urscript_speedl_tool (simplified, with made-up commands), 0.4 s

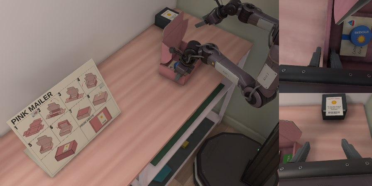R 345 924 1285, -58 70 41, 58 0 82, 80. L 201 1029 963, -19 97 13, 57 0 82, 22. Base. Camera 1076, 0 77 64, 100 0 0

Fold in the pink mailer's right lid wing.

right: speedl(in_tool([0.076, -0.046, 0.098, 0.01, 0.51, -0.01]), a=5)
right: rq_move(69)
left: speedl(in_tool([0.000, 0.001, 0.000, 0.00, 0.00, 0.00]), a=5)
left: rq_move(236)
set_base([0.000, 0.000, 0.000])
